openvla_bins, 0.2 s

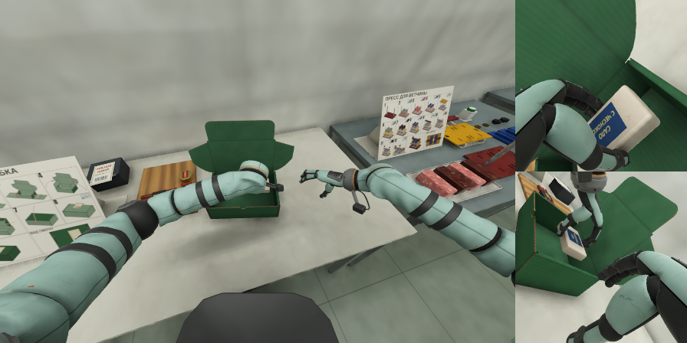R 185 55 583, -28 48 83, -77 -63 11, 70, tips 12 -3 105, 18 80 106, 3 81 105. L -5 50 640, -1 63 78, 3 78 -62, 51, tips 12 -8 104, 18 -71 105, 3 -72 105. Base. Head 0 43. Camera 1409, 0 -67 -74

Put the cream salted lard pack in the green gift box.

128 128 128 128 128 128 223 128 128 128 128 128 128 128 128 128 129 151 153 128 128 127 113 128 129 128 128 128 128 128 128 128 128 128 128 128 128
